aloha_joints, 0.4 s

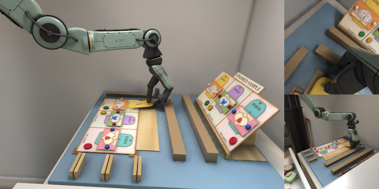R joints -3 38 55 -9 -81 27, 731 22 45, -36 11 -93, 84 -40 -38, 2, tips 19 41 149, 21 72 150, 8 52 89, -13 49 80. Torso joints 667. Camera 440 -684 378, 30 88 -37, 95 -31 4
[-0.045, 0.666, 0.956, -0.162, -1.411, 0.473, 0.02, 0.019, 0.041, 0.149, 0.021, 0.072, 0.150, 0.008, 0.052, 0.089, -0.013, 0.049, 0.080, 0.667]

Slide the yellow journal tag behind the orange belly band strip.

[-0.061, 0.468, 1.248, -0.203, -1.253, 0.419, 0.02, 0.019, 0.041, 0.149, 0.021, 0.072, 0.150, 0.007, 0.052, 0.089, -0.013, 0.049, 0.080, 0.667]
